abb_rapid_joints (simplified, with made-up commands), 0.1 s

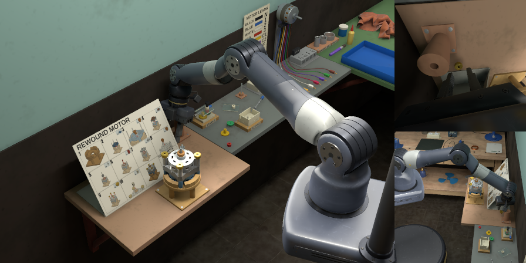R joints 30 82 36 21 70 -117, 629 -247 46, 7 34 -94, -98 21 0, 33. Torso joints 496. Base. Camera 54 1064 1189, 27 -74 -62, -94 -34 -1
MoveAbsJ [30.3,82.1,35.9,20.6,69.8,-116.9], v10, fine, tool0;
g_MoveTo 32.5;
Set_torso [495.5];
Set_base [0.0,0.0,0.0];

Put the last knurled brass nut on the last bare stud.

MoveAbsJ [30.2,83.5,35.1,20.7,69.3,-117.0], v80, fine, tool0;
Set_base [0.0,0.1,0.0];
